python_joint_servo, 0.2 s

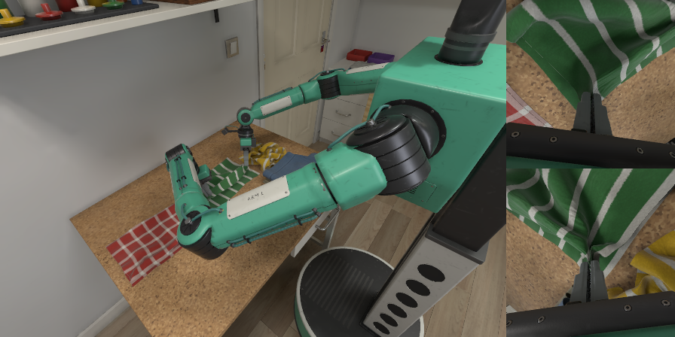R joints 69 7 -91 59 95 -71 3, 630 57 840, -22 29 -93, 66 -66 -35, 2. L joints 51 40 -60 75 80 -88 -11, 621 290 842, -19 -25 -95, -58 -75 32, 3. Torso joints 716. Base. Camera 14 655 1555, 52 -54 -66, -75 -66 -4
right.servo_j([1.206, 0.127, -1.597, 1.025, 1.661, -1.234, 0.054])
right.gripper.move(0.002)
left.servo_j([0.891, 0.705, -1.040, 1.302, 1.391, -1.538, -0.192])
left.gripper.move(0.003)
torso.move(0.716)
base.move(0.000, 0.000, 0.000)

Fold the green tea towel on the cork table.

right.servo_j([1.201, 0.133, -1.604, 1.036, 1.643, -1.215, 0.059])
right.gripper.move(0.000)
left.servo_j([0.880, 0.710, -1.042, 1.310, 1.374, -1.518, -0.192])
left.gripper.move(0.006)
